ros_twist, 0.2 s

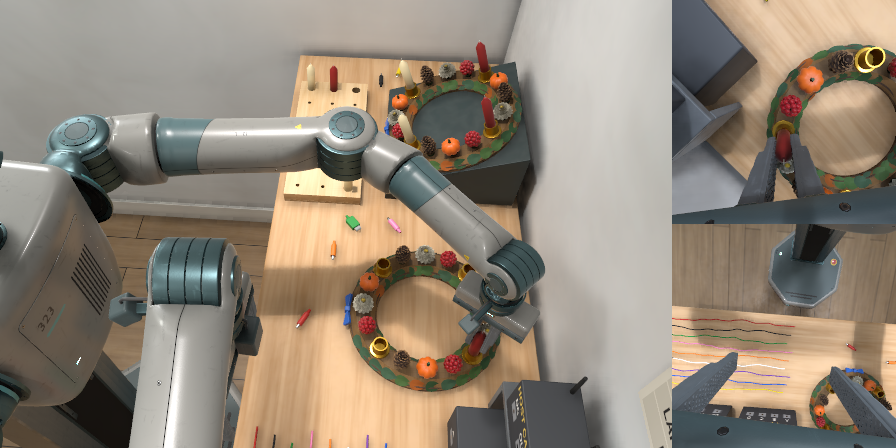R 412 -103 378, 0 0 -100, 0 100 0, 128. L 771 121 99, 0 0 -100, -87 49 0, 19. Base. Camera 578 -341 1091, -9 57 -82, 99 14 -1

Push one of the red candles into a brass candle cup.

right_twist: {linear: {x: 0.000, y: -0.002, z: 0.000}, angular: {x: 0.00, y: 0.00, z: 0.00}}
right_gripper: {position: 0.128}
left_twist: {linear: {x: 0.000, y: 0.000, z: 0.006}, angular: {x: 0.00, y: 0.00, z: 0.00}}
left_gripper: {position: 0.034}
cmd_vel: {linear: {x: 0.000, y: 0.000}, angular: {z: 0.00}}
